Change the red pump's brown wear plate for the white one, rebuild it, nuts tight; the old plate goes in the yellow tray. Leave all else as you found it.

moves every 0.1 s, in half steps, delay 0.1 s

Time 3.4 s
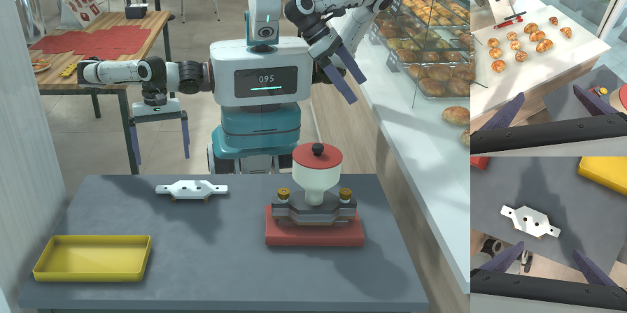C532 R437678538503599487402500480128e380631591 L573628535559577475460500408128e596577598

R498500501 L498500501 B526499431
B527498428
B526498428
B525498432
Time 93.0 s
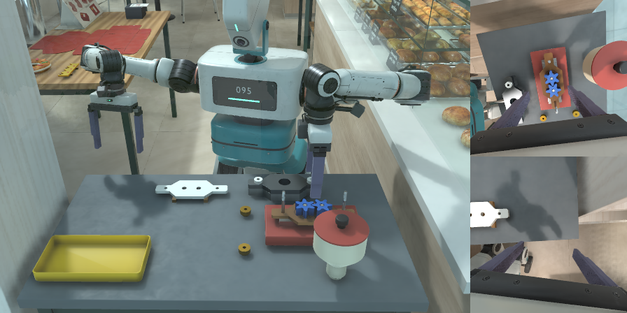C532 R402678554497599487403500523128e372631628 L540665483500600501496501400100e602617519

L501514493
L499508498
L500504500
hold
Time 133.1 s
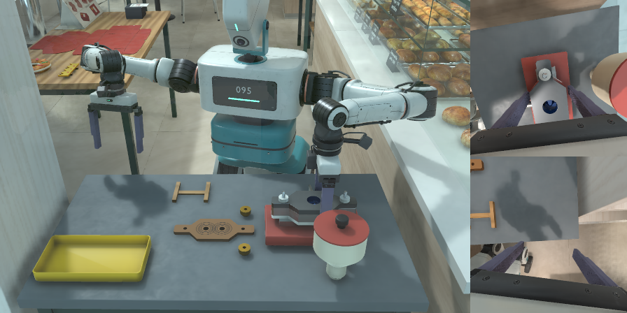C532 R402678554497599487403500523128e372631628 L545683481500600500497500400100e609628520

hold
L500478500e496486502
L500450500e493474503
L500420500
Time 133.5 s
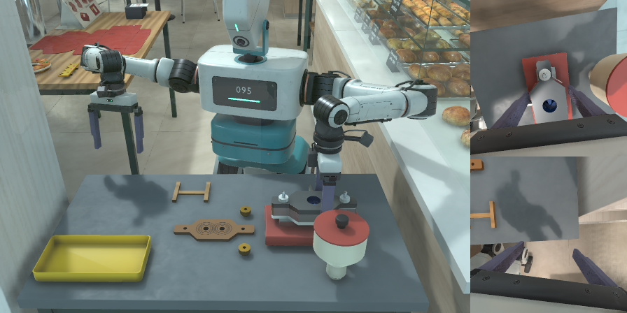C532 R402678554497599487403500523128e372631628 L546680481500600500497500400100e609627520

L497410499500496500460
L483432494500484500460
L467466488502470499460
L459490484502464499500
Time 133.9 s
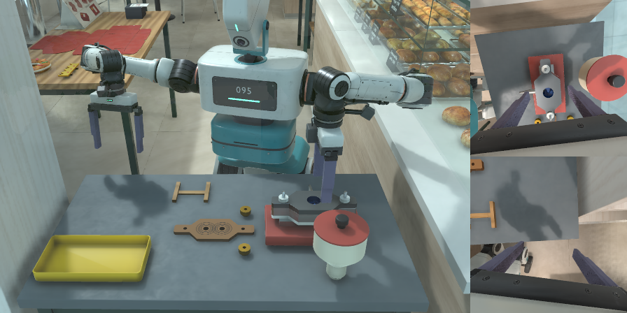C532 R402678554497599487403500523128e372631628 L542664479500600500509500400085e602619519

L459498484500464500460
L461500483498464501479
L461500483498462501500
L459500484500464500500
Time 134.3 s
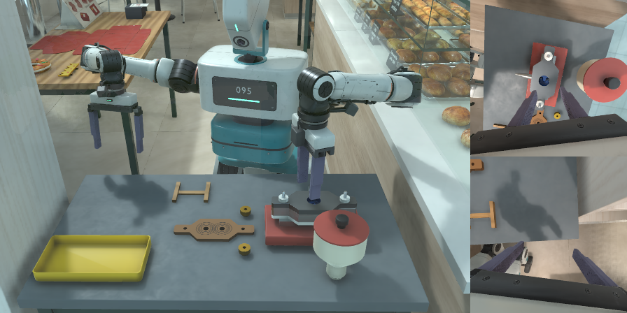C532 R402678554497599487403500523128e372631628 L534663476500600500532500405056e596617516

L459500484500464500500
L459500484500464500500e462484492
L461502483498464501500
L461506483498464501500
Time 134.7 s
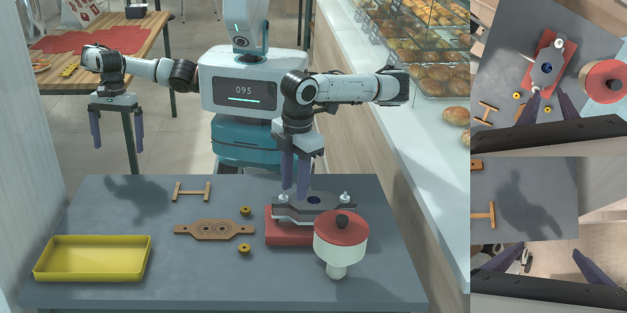C532 R402678554497599487403500523128e372631628 L525663473500600501557500418042e587614513

L461512483500464500500
L458520482500464500500
L459526484498464501500
L461528483498464501500
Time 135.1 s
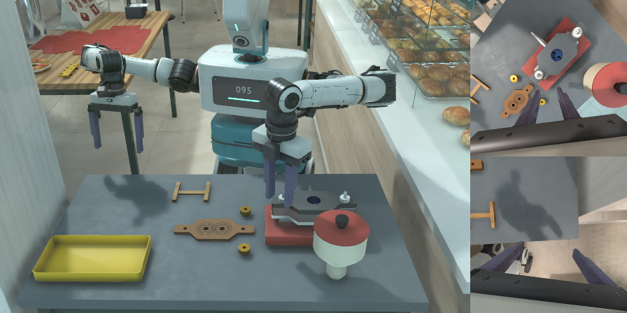C532 R402678554497599487403500523128e372631628 L517667469500600500578500437042e578614511

L461526483500464500500
L461526483500464500500
L459526484498464501500
L459528484498464501500
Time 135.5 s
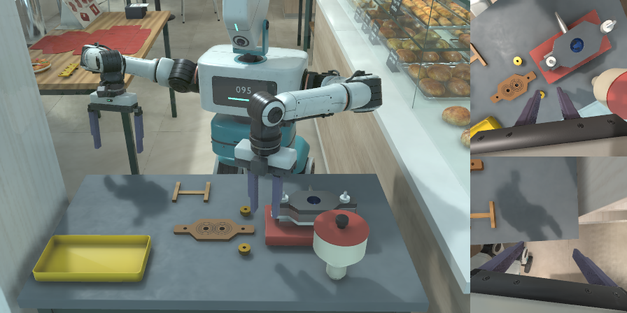C532 R402678554497599487403500523128e372631628 L508672466500600500592500461042e570616509

L461528483500464500500
L464526485500466500500
L467528488500470500500
L475532491498478501500
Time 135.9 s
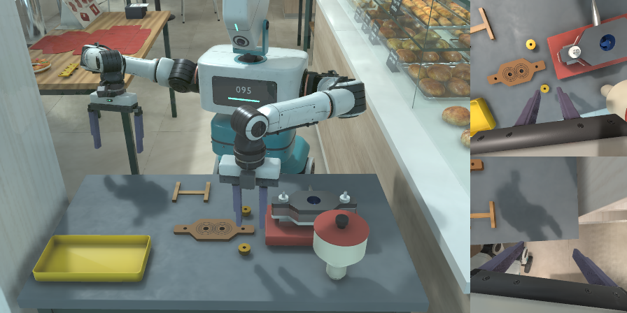C532 R402678554497599487403500523128e372631628 L499679462500600501599500489042e558619507

L484538493498486501500
L492532497500492500500
L497522499
L500510500
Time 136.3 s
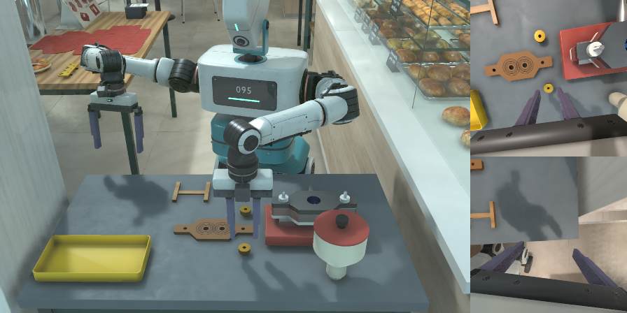C532 R402678554497599487403500523128e372631628 L497685461500600500600500496042e556622507

hold
hold
L499516498
L499532498
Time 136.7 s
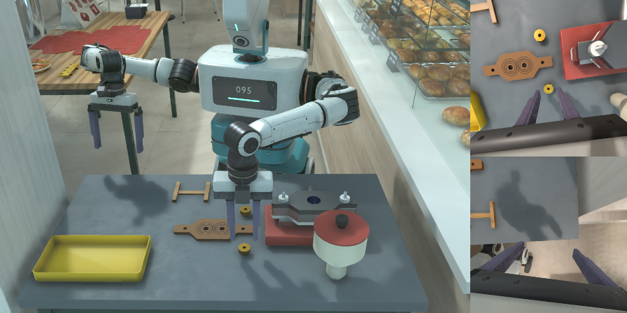C532 R402678554497599487403500523128e372631628 L497686461500600500600500496042e556622506

L499544498
L500544500
L500534500
L500520500498500501474
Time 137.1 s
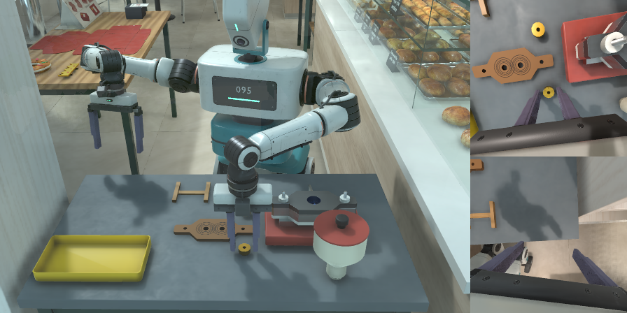C532 R402678554497599487403500523128e372631628 L497696461500600500600500496042e557626505

L500510500
L500504500500500500500
hold
hold
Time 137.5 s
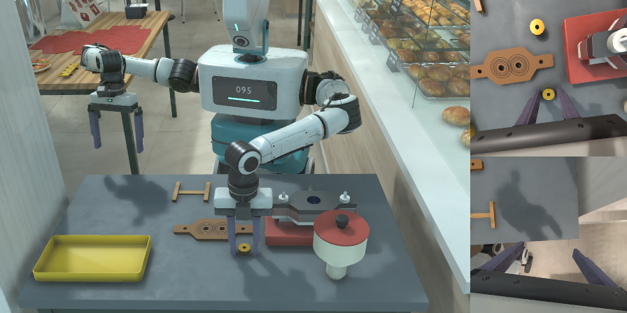C532 R402678554497599487403500523128e372631628 L497698461500600500600500496042e557627505

hold
hold
hold
hold
hold
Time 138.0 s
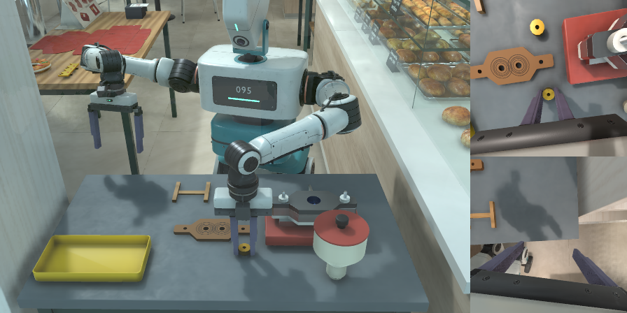C532 R402678554497599487403500523128e372631628 L497698461500600500600500496028e557627505

L500476500
L502450499
L512428504500496500500
L528420510500488500500e524454512
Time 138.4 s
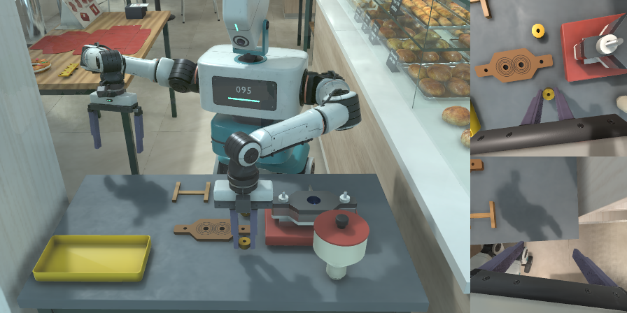C532 R402678554497599487403500523128e372631628 L498688461500600500600500497028e558623506

L554424517500478500500
L576438523502470499500
L587450527503466501500
L589454529502464499500
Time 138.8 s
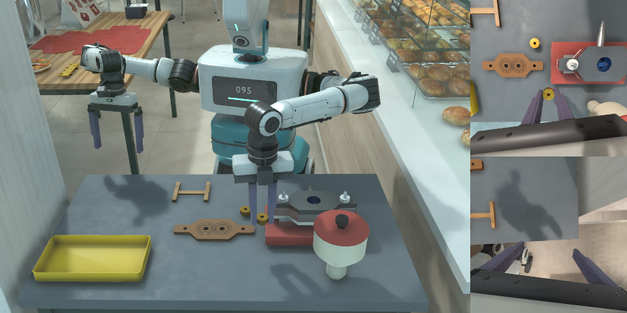C532 R402678554497599487403500523128e372631628 L510675465500600499599500514028e568616508

L589460529502464499500
L589466527502464499500
L589472527502464499500
L589476529502464499500
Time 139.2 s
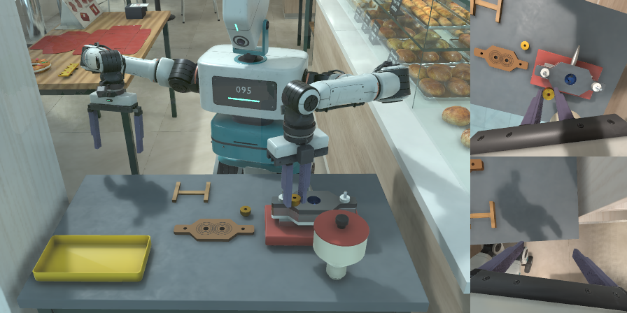C532 R402678554497599487403500523128e372631628 L529667471499600500591501541028e587612514

L589476527502466499500
L587476527501466497500e564498541
L581478525499466498500
L572484523500470500500
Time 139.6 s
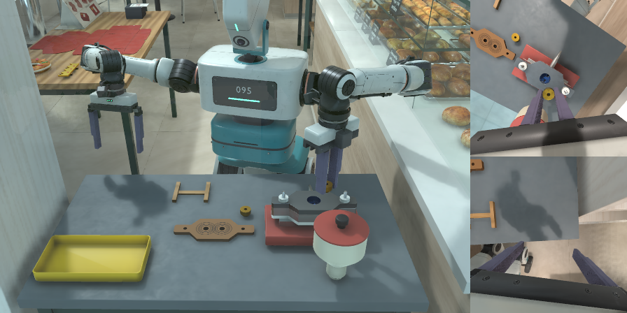C532 R402678554497599487403500523128e372631628 L550661478500600499575501566028e607613525

L554502517502478499500
L535518512502486499500
L517520504
L506516500
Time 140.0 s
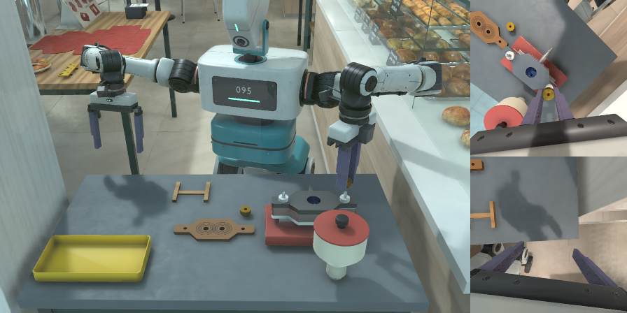C532 R402678554497599487403500523128e372631628 L559663481499600500567500574028e613615528

L500510500
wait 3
L500500500
hold
hold
L499506498
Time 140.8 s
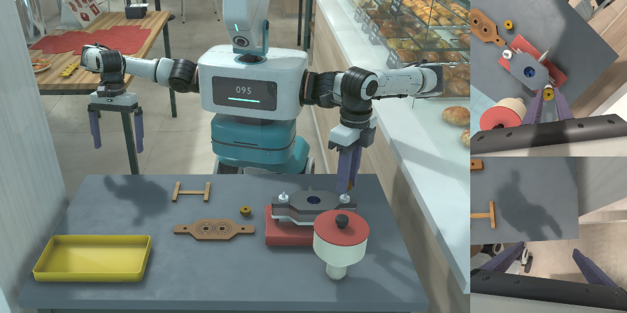C532 R402678554497599487403500523128e372631628 L559665481500600500567500574028e614617529

L501514497
L502518499
L502518499
L500516500
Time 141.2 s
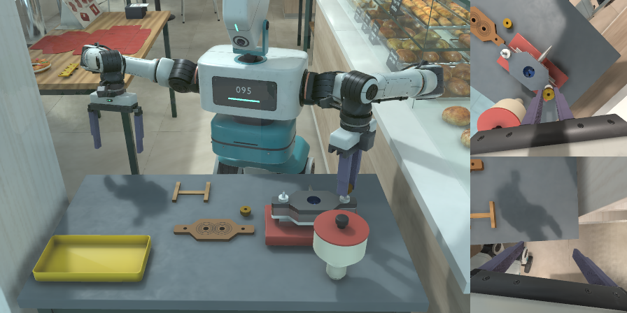C532 R402678554497599487403500523128e372631628 L559668480500600500567500574028e614618529

L500512500
L500506500
hold
hold
